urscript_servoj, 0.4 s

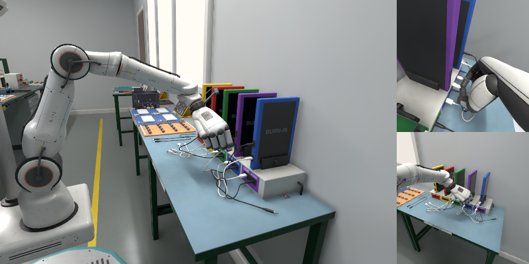R joints -1 15 95 -68 74 104, 690 -143 111, 38 -6 -92, -12 -99 2, 0, tips 24 56 155, 26 75 157, 9 64 89, -15 61 79, -31 59 73. Torso joints 272. Base. Camera 186 -812 452, 47 83 -30, 88 -48 2
servoj([-0.0151, 0.2607, 1.6540, -1.1821, 1.2990, 1.8146])
rq_move(255)
set_thumb([0.024, 0.056, 0.155])
set_index([0.026, 0.075, 0.157])
set_middle([0.009, 0.064, 0.089])
set_ring([-0.015, 0.061, 0.079])
set_little([-0.031, 0.059, 0.073])
set_torso([0.272])
set_base([0.000, 0.000, 0.0000])

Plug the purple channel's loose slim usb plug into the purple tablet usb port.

servoj([0.0027, 0.2493, 1.6720, -1.1406, 1.2535, 1.8279])
set_thumb([0.026, 0.068, 0.148])
set_index([0.029, 0.064, 0.150])
set_little([-0.030, 0.059, 0.073])
set_base([0.000, 0.000, -0.0002])
